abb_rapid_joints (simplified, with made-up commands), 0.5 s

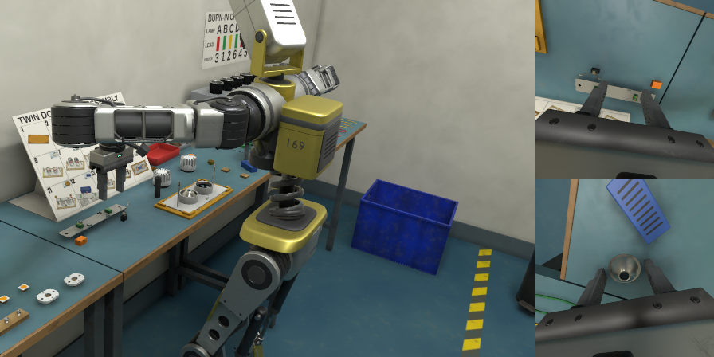R joints 44 90 -79 86 -87 56 -129, 304 -560 12, 0 0 -100, 83 56 0, 62. L joints 91 50 -104 118 -96 78 -113, 380 186 122, 1 0 -100, 2 100 0, 54. Torso joints 440. Base. Camera -421 1150 713, 33 -86 -38, -90 -41 13
T_ROB_R: MoveAbsJ [44.5,89.7,-78.7,85.5,-87.2,55.9,-129.1], v10, fine, tool0;
T_ROB_R: g_MoveTo 61.7;
T_ROB_L: MoveAbsJ [91.1,50.5,-104.1,117.9,-96.1,77.7,-113.4], v10, fine, tool0;
T_ROB_L: g_MoveTo 54.4;
Set_torso [440.0];
Set_base [0.0,0.0,0.0];

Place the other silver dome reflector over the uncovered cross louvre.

T_ROB_R: MoveAbsJ [44.4,89.7,-78.6,85.7,-87.3,55.9,-129.0], v10, fine, tool0;
T_ROB_R: g_MoveTo 40.4;
